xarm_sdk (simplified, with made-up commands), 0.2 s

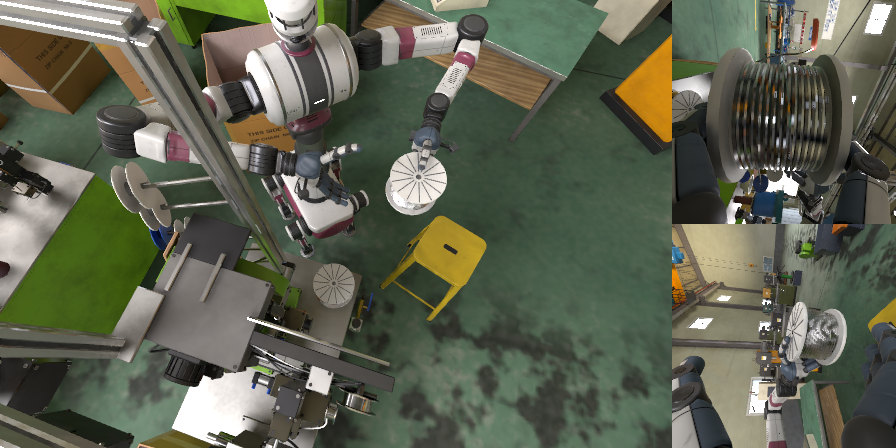R 485 -57 1388, 57 81 -12, 9 -21 -97, 126, tips 0 -94 132, 23 92 135, 0 91 135, -23 91 135. L 519 144 1294, 69 -72 -8, 7 -4 100, 97, tips 0 54 147, 23 -60 145, 0 -61 145, -23 -60 145. Camera 857 -296 2112, -35 17 -92, 46 89 -1
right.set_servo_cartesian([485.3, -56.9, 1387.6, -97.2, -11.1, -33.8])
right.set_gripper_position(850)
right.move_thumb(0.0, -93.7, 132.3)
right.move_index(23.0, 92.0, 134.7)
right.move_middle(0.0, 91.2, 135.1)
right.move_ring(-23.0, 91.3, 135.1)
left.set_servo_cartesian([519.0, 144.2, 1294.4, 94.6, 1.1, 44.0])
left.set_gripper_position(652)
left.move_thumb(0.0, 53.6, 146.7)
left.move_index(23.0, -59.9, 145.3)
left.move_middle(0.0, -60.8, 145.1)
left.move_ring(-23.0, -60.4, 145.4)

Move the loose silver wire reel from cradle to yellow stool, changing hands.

right.set_servo_cartesian([505.5, -48.6, 1349.1, -100.7, -19.0, -36.9])
right.move_thumb(0.0, -94.5, 132.6)
right.move_index(23.0, 93.7, 134.3)
right.move_middle(0.0, 93.0, 134.7)
right.move_ring(-23.0, 93.5, 134.6)
left.set_servo_cartesian([533.1, 160.5, 1253.0, 97.0, 0.6, 51.6])
left.set_gripper_position(551)
left.move_thumb(0.0, 29.2, 145.7)
left.move_index(23.0, -34.8, 146.3)
left.move_middle(0.0, -35.6, 146.3)
left.move_ring(-23.0, -35.1, 146.6)
